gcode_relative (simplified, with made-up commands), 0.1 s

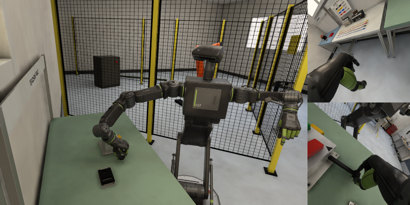R 406 -467 39, 0 1 -100, -56 83 1, 9, tips 15 30 124, 15 64 125, 7 45 63, -10 43 56, -22 41 51. L 356 348 233, -1 0 -100, -96 27 1, 36, tips 15 -12 124, 15 -82 126, 7 -43 74, -10 -40 66, -22 -39 60. Base. Camera 1249 -199 680, -94 -11 -33, -14 99 5

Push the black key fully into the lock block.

T1 G91 G1 X-1.8 Y-1.1 Z0.0 A0.0 B0.0 C0.0 S0.0
T2 G91 G1 X0.0 Y0.0 Z0.0 A0.0 B0.0 C0.0 S36.0
